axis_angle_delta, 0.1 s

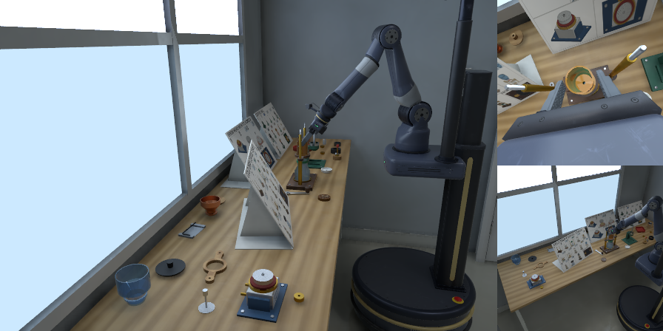R 536 144 987, 59 0 -80, 0 -100 0, 63. Base. Camera 298 1797 1420, 28 -91 -31, -96 -28 -4

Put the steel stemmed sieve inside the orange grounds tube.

position: -1.7 0.0 1.8
base: 0.0 0.0 0.0
